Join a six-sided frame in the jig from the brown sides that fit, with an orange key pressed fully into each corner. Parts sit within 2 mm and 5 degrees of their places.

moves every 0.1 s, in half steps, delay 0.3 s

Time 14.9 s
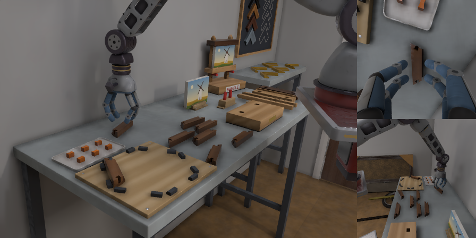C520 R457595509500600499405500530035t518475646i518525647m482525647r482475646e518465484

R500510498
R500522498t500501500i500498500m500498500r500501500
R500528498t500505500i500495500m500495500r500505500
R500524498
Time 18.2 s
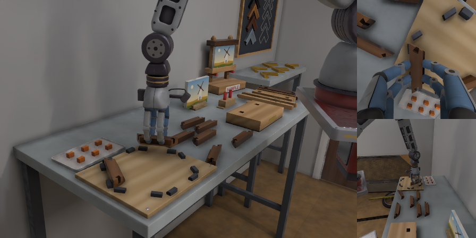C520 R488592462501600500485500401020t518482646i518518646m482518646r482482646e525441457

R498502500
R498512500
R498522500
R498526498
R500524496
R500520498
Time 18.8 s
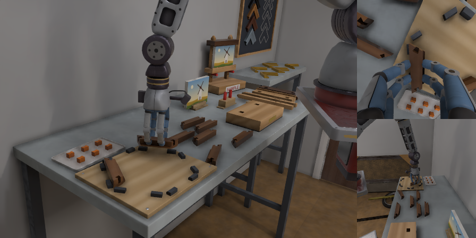C520 R488593462500600500486500401020t518482646i518518646m482518646r482482646e524443457

R500516500
R500510500
hold
hold
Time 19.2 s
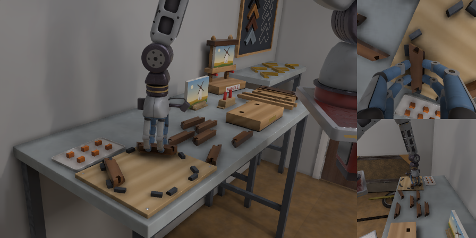C520 R488598462500600500486500401020t518482646i518518646m482518646r482482646e521447457

Rt500510496i500486495m500486495r500514494
R500498500t500503499i500495499m500495499r500505499
Rt500499500i500501500m500501500r500500501
Rr500499500
hold
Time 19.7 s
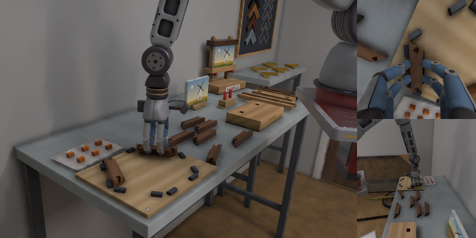C520 R488599462500600500486500401021t518481646i518518646m482518646r482481646e520448457

Rt500499500i500500499m500500499
Rt500497500i500502500m500502500r500498500
Ri500503500m500503500r500497500
Ri500502500m500502500r500498500
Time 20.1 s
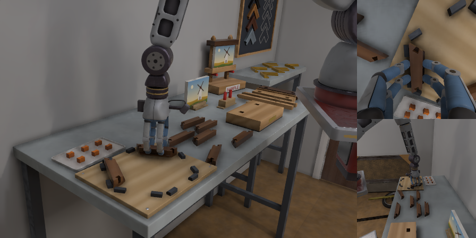C520 R488599462500600500486500401024t518480646i518520646m482520646r482479646e521447457

Rm500502500
R500490500i500501500r500499500
R502474502502502500500t500499500
R511466511502512500500
R523470522500528500500
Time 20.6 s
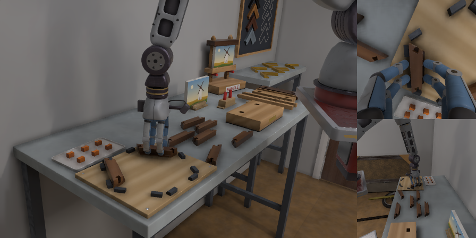C520 R488599462500600500486500401030t518477646i518523646m482523646r482477646e521447457

R532478532500544500500
R538486537500558500500
R538490539500564500500
R540494537500566500500
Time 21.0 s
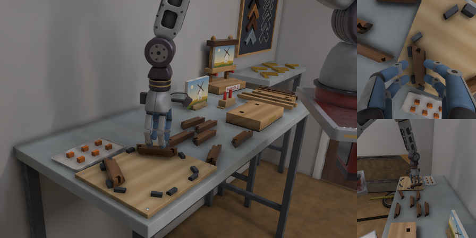C520 R490593464500600501477501403031t518476646i518523646m482523646r482476646e524442458

R540496537500566500500
R540498539500566500500
R540500539500566500500
R540500539500566500500
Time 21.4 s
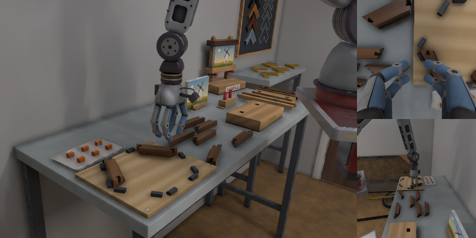C520 R498591471500600500438500422031t518476646i518523646m482523646r482476646e528438464

R540500539500566500500
R540500539500566500500
R538500537500566500500
R538502537500566500500
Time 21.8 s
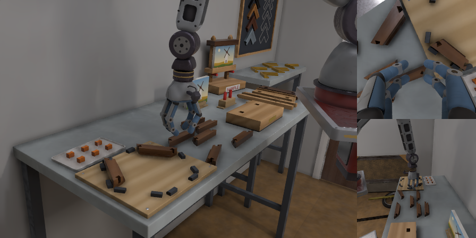C520 R506590479500600500409500459031t518476646i518523646m482523646r482476646e531437471

R540504539500566500500
R540506539500566500500
R540508539500564500500
R540514539500560498500
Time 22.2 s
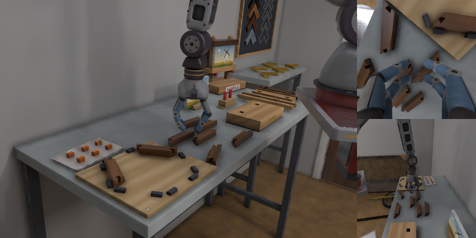C520 R514590487500600500400500506031t518476646i518523646m482523646r482476646e534436478

R534520532500546498500
R521526519500524500500
R509520509500508500500
R502510502
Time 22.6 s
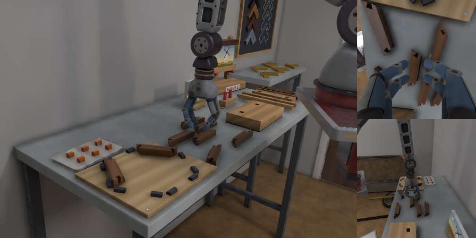C520 R523592495500600500413500550031t518476646i518523646m482523646r482476646e538437486

hold
R500500500
hold
R500508500
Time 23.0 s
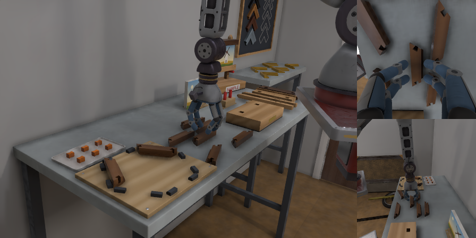C520 R526596498500600500420501560031t518476646i518523646m482523646r482476646e537440490

R502518500
R502526498t500503500i500497500m500497500r500504500
R502526498t500504500i500496500m500496500r500505500
R500520500t500504500
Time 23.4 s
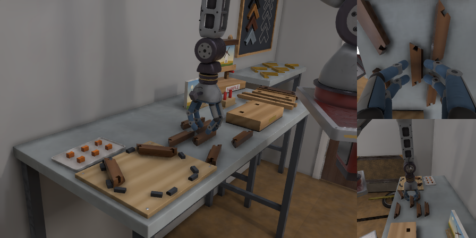C520 R526597498500600500420500559031t518476646i518523646m482523646r482476646e536440491

Rt500504500i500496500m500496500r500505500
Rt500502500i500496500m500501500r500501500
Rt500503499i500496499m500496499r500505498
Rt500508497i500489496m500488496r500512495
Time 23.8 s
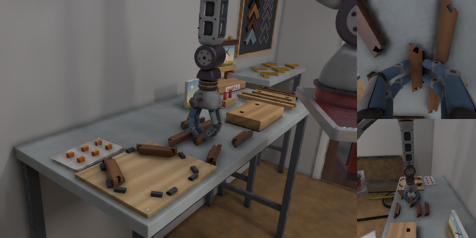C520 R526602498500600500420501559025t518480646i518520646m482521646r482480647e534445492

R500488500t500513495i500482493m500480493r500519493
R500468498t500513495i500481492m500480492r500519493
R499450490
R493444480
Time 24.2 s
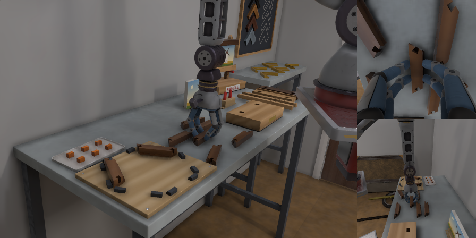C520 R526602498500600500420500559022t518481646i518519646m482520646r482482646e534445492

R487448459i500482493m500482493
R480456437500502500500
R474470412
R469484396500502500500
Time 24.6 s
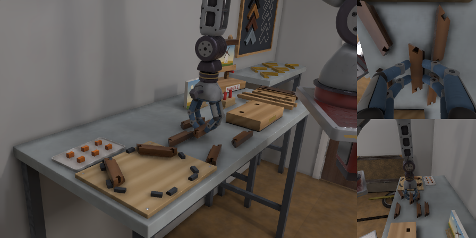C520 R525593496500600500419500559021t518482646i518518646m482519646r482482646e538437488

R465494384
R464498379498502500500
R462498377498502500500
R462500377
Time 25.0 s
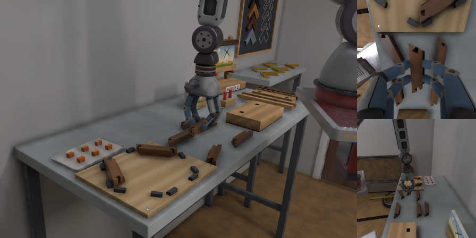C520 R520586479500600500420500560021t518482646i518518646m482519646r482482646e537431472

R462500377500504500500
R462502377
R463508385
R468514400498502502500
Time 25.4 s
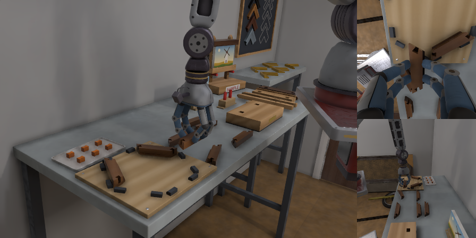C520 R512586454500600500421500561021t518482646i518518646m482519646r482482646e533431452

R479522428
R489528457
R493524484
hold
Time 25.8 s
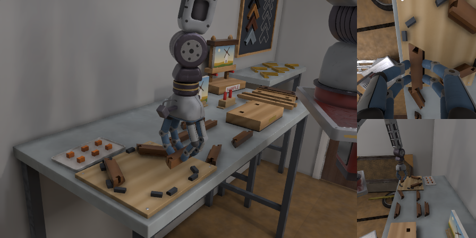C520 R504588430500600500422500563021t518482646i518518646m482519646r482482646e531434434

R500502500
hold
hold
hold
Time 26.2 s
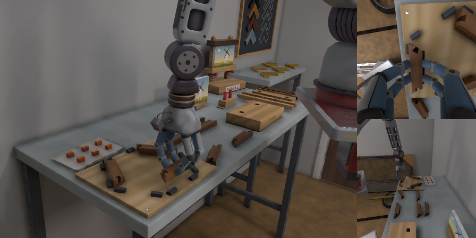C520 R503592424500600499422500563021t518482646i518518646m482519646r482482646e529438430

R500510500
R500522498500500498500
R498528500
R498524502
R500520502
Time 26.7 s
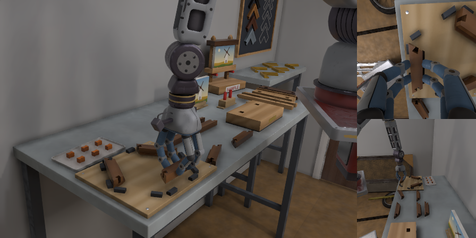C520 R503593424500600499422500563021t518482646i518518646m482519646r482482646e528439430

R500516500
hold
hold
hold
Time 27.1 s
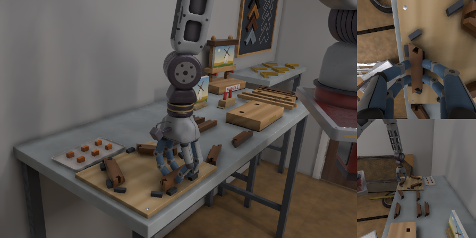C520 R502598424501600499422501563021t518482646i518518646m482519646r482482646e525443429

Rt500506498i500491497m500490497r500509497
R500498500t500500499i500499500m500499500r500501500
Rt500499500i500501500m500501500r500499500
hold
Rt500499500i500501500m500501500r500500499
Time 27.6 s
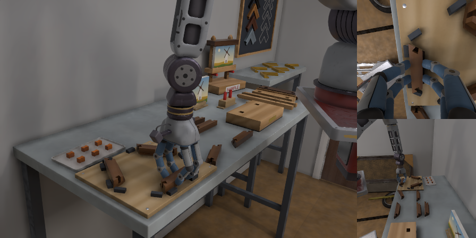C520 R502599424501600499422501563021t518481646i518519646m482519646r482482646e524444429

Rr500499500
Rt500498500i500502500m500502500r500498500
Rr500498500
R500498500r500498500
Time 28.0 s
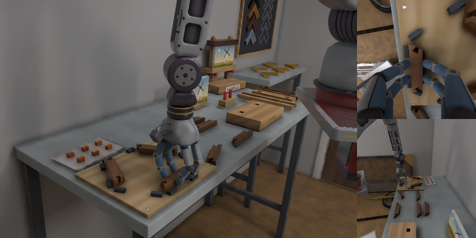C520 R502599424501600499422501563025t518479646i518521646m482521646r482480646e524444429

R500484500t500497500i500503500m500503500r500496500
R504472504
R513466517500496500500
R524472536500492500500
R538478559500484500500i500501500
